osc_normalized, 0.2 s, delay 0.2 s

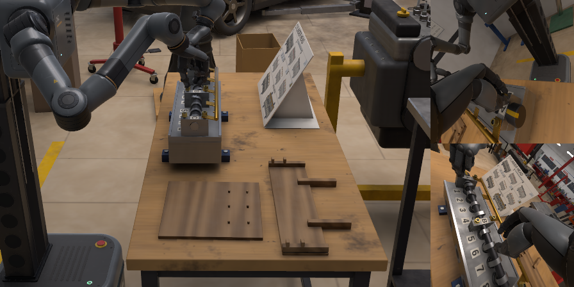R 539 -139 229, -1 0 -100, 78 63 -1, 21, tips 17 28 123, 25 66 124, 6 66 124, -13 40 66. L 520 149 187, 3 -11 -99, 70 72 -6, 4, tips 17 -36 122, 24 -56 124, 6 -57 124, -14 -43 57. Base. Camera 618 -1826 865, 0 89 -45, 100 1 0

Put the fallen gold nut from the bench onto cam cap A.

[0.000, 0.000, 0.000, 0.000, 0.000, 0.000, 0.56, 0.000, 0.000, 0.000, 0.000, 0.000, 0.000, 0.000, 0.000, 0.000, 0.000, 0.000, 0.000, -0.003, -0.004, 0.025, -0.001, 0.000, -0.068, 1.00, 0.000, 0.000, 0.000, 0.000, 0.000, 0.000, 0.000, 0.000, 0.000, 0.000, 0.000, 0.000, 0.000, 0.000, 0.000]
